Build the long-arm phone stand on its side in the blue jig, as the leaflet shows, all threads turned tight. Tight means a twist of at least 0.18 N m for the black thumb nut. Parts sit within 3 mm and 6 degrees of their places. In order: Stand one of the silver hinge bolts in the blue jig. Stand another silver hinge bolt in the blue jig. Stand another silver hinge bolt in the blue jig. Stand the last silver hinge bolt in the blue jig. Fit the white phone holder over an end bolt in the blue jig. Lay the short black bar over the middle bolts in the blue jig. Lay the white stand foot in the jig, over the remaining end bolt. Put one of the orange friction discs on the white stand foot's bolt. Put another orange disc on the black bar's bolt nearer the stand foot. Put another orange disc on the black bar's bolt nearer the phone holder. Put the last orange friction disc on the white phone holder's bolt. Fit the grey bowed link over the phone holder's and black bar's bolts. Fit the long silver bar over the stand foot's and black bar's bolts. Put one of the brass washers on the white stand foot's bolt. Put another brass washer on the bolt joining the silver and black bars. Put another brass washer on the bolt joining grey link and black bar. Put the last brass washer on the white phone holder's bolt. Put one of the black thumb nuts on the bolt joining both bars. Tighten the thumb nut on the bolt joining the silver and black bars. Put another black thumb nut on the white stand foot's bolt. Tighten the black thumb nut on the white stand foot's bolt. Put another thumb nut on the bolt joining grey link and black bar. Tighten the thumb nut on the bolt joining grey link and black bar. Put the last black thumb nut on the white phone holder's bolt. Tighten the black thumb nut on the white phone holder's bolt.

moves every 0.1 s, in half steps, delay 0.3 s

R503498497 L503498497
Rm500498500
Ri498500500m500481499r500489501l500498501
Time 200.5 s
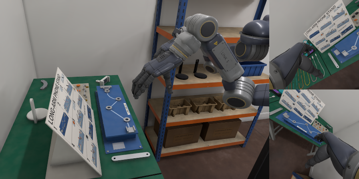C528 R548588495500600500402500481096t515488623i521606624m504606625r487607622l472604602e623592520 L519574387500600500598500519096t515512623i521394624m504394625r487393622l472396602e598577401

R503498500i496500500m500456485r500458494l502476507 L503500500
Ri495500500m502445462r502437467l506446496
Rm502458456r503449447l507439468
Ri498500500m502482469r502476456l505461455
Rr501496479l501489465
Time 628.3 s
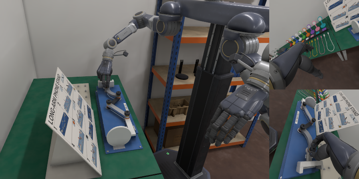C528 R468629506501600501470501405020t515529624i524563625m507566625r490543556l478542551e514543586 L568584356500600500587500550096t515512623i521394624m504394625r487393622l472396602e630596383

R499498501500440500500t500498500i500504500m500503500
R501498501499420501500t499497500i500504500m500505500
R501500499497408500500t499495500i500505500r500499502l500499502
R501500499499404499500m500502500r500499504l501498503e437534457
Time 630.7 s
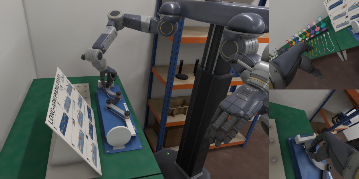C528 R467629506500600500554500584025t515525624i524562626m506567625r490540566l479539560e477544544 L568584356500600500587500550096t515512623i521394624m504394625r487393622l472396602e630596383

R503500500500594500500t501508498i499494498m500495498l501500497e518532537
R503500500500596500500t501509498i499493498m500494498r500500497l501501497
R503500500500596500500t501510498m500493498r500500497l501500497
R501500499499596501500l500500498
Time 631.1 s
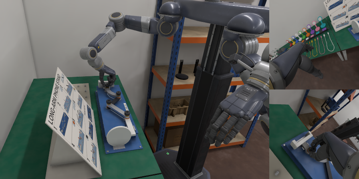C528 R467629506500600500590500544021t515528624i524562626m506565625r490540563l479539557e479548550 L567584356500600500587500550096t515512623i521394624m504394625r487393622l472396602e630596383

R501500499499596501500r500500497l500500498
R500500500500596500500t501511497i498493498l500500498
R500500500500596500500t501513497m499493498r500501497l500501498
R499500499499596501500t500512497l500501498
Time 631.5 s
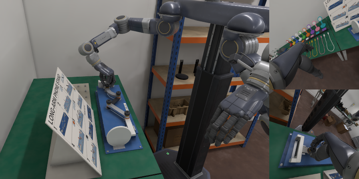C528 R468629506500600500598500480020t515528624i524561625m507565625r490540561l479539555e485552560 L568584356500600500587500550096t515512623i521394624m504394625r487393622l472396602e630596383

R499500499499596501500t500512497
R500500500500596500500t500514496i498491497m500492497r499501499l500501499
R499500499500596500500t500515496l500501499
R499500499501594501500r500501499
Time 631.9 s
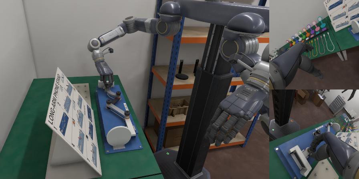C528 R468629506500600500551500414020t516528624i524562626m506564625r490541557l478541552e502554578 L568584356500600500587500550096t515512623i521394624m504394625r487393622l472396602e630596383

R499500501501584501500r500501499e543460527
R499500501500576503500t500514496i499493497m499493497e513432509
R499500501499548501500t500506499i499497499m500497499
R499500501499510501500t500499500i500501500m500501500r500499501
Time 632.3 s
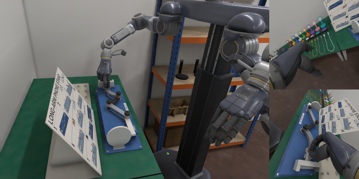C528 R468629506501600501490501400020t515528624i524561625m507564625r490542556l478542551e512550585 L568584356500600500587500550096t515512623i521394624m504394625r487393622l472396602e630596383

R499500501500472500500t500498500i500502500m500502500
R499500501500438500500t500498500i500503500m500503500
R499500501500416500500t500497500i500504500m500504500
R501498501500402500500t500496500i500509500m500505500r500500502l500499501
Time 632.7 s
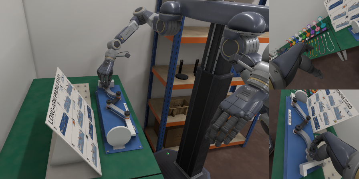C528 R468629506500600500467500406022t515526625i524562625m506565625r490541556l478542551e514541586 L568584355500600500587500550096t515512623i521394624m504394625r487393622l472396602e630596384

R503498500500394500500t500497500i499509500r500499506l501498505
R504498498499390499500t500499500i499505500l500499504
R504498498499390499500i500501500r500500503l500499503
R503498500500392500500i500499500r500500502l500500502
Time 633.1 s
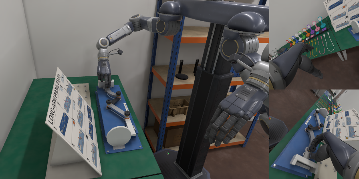C528 R467629506499600501541501409034t515522625i524571625m506570625r490541559l478540553e504552580 L567584356500600500587500550096t515512623i521394624m504394625r487393622l472396602e630596384

R501500501501392501500i500499500r500500502e434494424
R501500501501392501500i500499500
R501498501501392499500r500500502l500500502
R501498501501392499500r500500502
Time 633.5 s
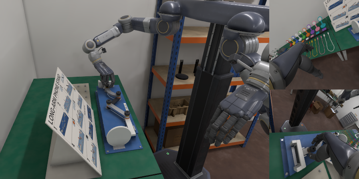C528 R467629506499600499592500460034t515522625i524572625m506571625r490540563l478540556e491552568 L567584356500600500587500550096t515512623i521394624m504394625r487393622l472396602e630596384

R501500501500392500500t500506500i500495500m500496500l501499503
R501500501499392501500
R501498501500404500500i500495500m500496500
R503498500500444500500t500505500i500495500m500495500
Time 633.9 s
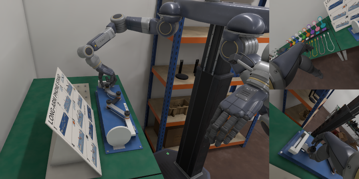C528 R467629506500600500591500541034t515522625i524571625m506571625r490540566l478540558e480549552 L568584355500600500587500550096t515512623i521394624m504394625r487393622l472396602e630596383

R503500500500482500500t499500500i500495500
Ri500495500m500501500
Rt500506498i500499499m500499499l500500499
R501500501t501514496i499497498m500496498r500500498l500500498
